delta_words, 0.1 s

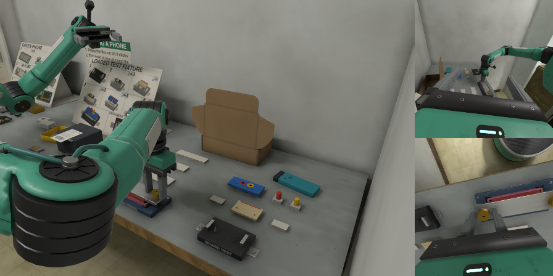R -130 461 625, 0 100 -1, -82 1 57, 38. L -344 137 998, 56 8 -82, -83 2 -56, 110. Camera 517, 0 44 90, 100 -1 0

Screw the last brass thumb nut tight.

R right 0 tipaway 0 close 38 L right 0 tipaway 0
